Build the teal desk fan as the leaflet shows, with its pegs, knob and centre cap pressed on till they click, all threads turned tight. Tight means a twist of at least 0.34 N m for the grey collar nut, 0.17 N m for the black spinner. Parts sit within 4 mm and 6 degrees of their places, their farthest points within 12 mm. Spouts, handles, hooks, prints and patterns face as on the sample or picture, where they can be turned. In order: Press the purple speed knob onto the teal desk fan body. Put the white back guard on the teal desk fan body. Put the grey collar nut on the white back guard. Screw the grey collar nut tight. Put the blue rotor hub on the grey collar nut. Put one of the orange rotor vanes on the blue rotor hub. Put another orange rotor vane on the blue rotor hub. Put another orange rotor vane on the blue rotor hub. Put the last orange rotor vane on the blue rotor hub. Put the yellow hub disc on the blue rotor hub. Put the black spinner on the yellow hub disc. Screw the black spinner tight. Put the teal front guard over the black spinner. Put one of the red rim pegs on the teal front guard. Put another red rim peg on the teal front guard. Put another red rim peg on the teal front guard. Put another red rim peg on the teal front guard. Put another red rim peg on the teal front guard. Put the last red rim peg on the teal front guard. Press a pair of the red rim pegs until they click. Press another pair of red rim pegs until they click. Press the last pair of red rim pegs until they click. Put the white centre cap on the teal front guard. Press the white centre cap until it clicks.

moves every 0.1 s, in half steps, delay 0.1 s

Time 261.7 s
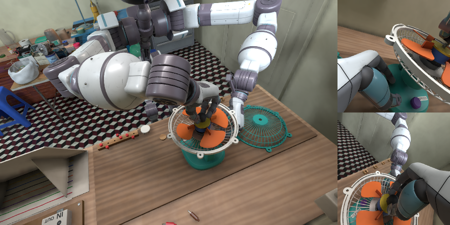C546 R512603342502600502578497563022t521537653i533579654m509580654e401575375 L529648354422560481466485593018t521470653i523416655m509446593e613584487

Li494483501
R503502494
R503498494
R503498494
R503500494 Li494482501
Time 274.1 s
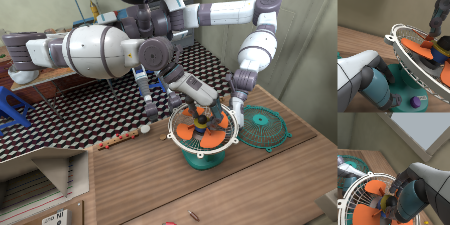C546 R513606342504600499581496442036t524530653i534587655m509587655e378551383 L529647354422560481466485593019t521470653i522414655m509446593e613584487

Rt498498500
hold
hold
R507504493495500489500
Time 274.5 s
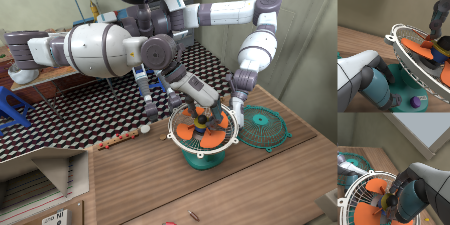C546 R513606343501600501581500442037t522529653i534587655m509587655e380551383 L529647354422560481466485593019t521470653i522415655m509446593e613584487

R509504491490500483500
R509504493490500485500
R512504497
R518504500e510496499
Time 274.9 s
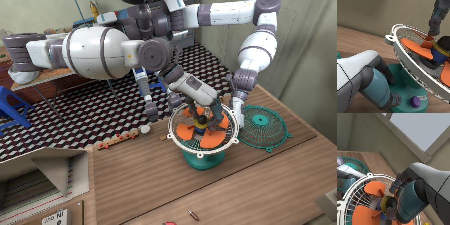C546 R514606342509599496581490442038t522528653i534587655m509587655e376553383 L529647354422560481466485593019t521470653i522415655m509446593e613584487

R522506502e516490500
R522506502
R522506500t500505500
R523506494
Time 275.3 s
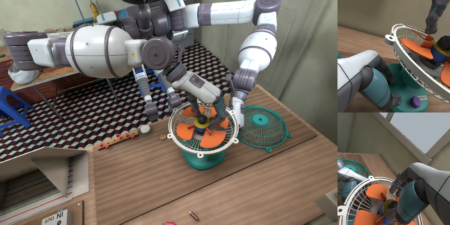C546 R517606343510599495581489442041t521525654i534587655m509587655e378551383 L529647354422560481466485593019t521470653i522414655m509446593e613584487

R523506490t500506499
R522506486t499506499
R520506484
R516504480
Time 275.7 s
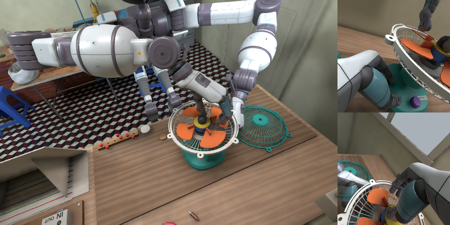C546 R521606343510599495581489442038t523528653i534587655m509587655e382551382 L529647354422560481466485593019t521470653i522414655m509446593e613584487

R515504475t497503499
R511506473t496502499
R507506473
R503506472t496498500e506502499
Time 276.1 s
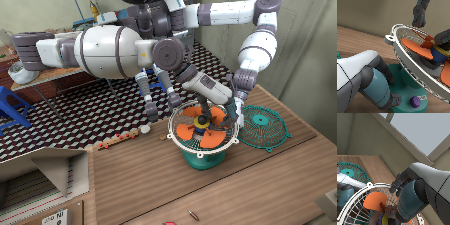C546 R524606340510599495581489442034t523533653i534587655m509587655e386552381 L529647354422560481466485593019t521470653i522414655m509446593e613584487

R499506472e502500500
R493506471t496496501
R487506472t496495501
R482506478t497493501 Li494482501
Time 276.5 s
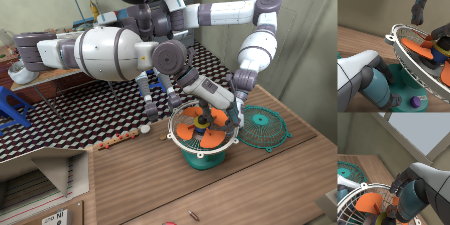C546 R524606336510599495580489442033t522534652i534587655m509587655e387553381 L529647354422560481466485593019t521470653i522414655m509446593e613585487

R482506484t498492501
R481506488t499492501
R479506492t500491501
R478506498
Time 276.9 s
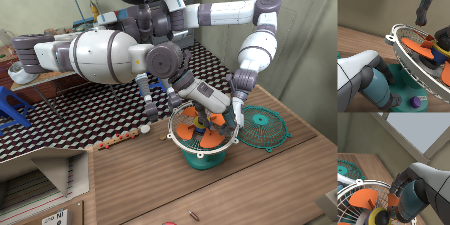C546 R520606333510599495581489442035t519532653i534587655m509587655e384554381 L529647354422560481466485593019t521470653i522415655m509446593e613584487

R480506502t501492501
R483506506t502493501 Li494481500
R485506508t503496501e481492506
R489504511t504498501
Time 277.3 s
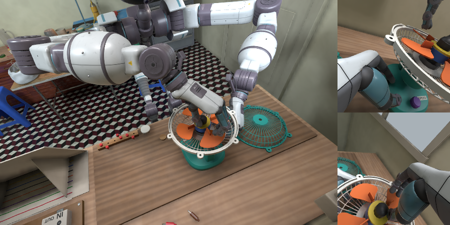C546 R516606334510599495581489442042t518525653i534587655m509587655e379555381 L529647354422560481466485593019t521470653i522415655m509446593e613584487

R493504513t504500500
R496506514t503502500
R498506516t503502500
R502504516t503503500
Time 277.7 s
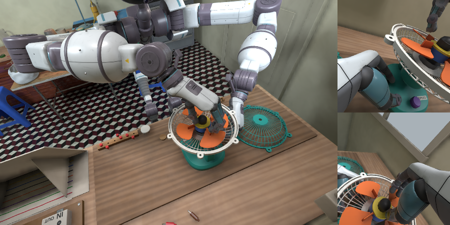C546 R514606337510599495581489442042t520525654i534587655m509587655e376553382 L529648354422560481466485593019t521470653i522414654m509446593e613584487

R506504515 Li494482501
R511506513t502503499
R515506512t502504499
R517504508t502504499
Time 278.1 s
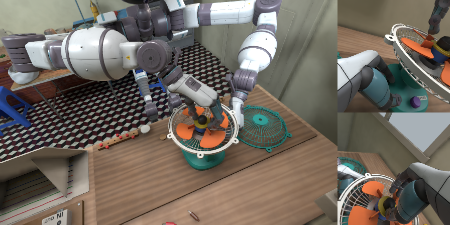C546 R514606341510599495581489442041t522526654i534587655m509587655e376553383 L529647354422560481466485593019t521470653i522414654m509446593e613584487

R519504506t502505500
R520504502e516492500
R522504500t502507499e516492500
R523504496e520494498 Li494482502
